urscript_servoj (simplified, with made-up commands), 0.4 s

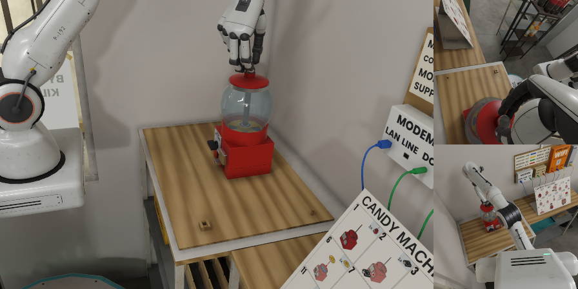R joints -12 34 55 -59 135 103, 671 85 358, 27 19 -95, -76 -57 -32, 23, tips 21 44 176, 33 87 177, 9 90 178, -14 61 80, -31 59 72. Torso joints 589. Base. Camera 248 -882 701, 28 81 -51, 95 -30 5
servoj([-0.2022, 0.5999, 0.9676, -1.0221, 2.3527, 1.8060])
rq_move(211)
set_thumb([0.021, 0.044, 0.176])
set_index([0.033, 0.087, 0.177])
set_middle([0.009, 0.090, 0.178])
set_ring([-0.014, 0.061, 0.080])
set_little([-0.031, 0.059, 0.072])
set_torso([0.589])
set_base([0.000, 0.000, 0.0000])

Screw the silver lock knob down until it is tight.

servoj([-0.1743, 0.6499, 0.8873, -0.9690, 2.4723, 2.1558])
rq_move(238)
set_thumb([0.023, 0.065, 0.169])
set_index([0.032, 0.081, 0.175])
set_middle([0.008, 0.078, 0.173])
set_ring([-0.014, 0.061, 0.079])
set_little([-0.031, 0.060, 0.071])
set_base([0.000, 0.000, 0.0001])
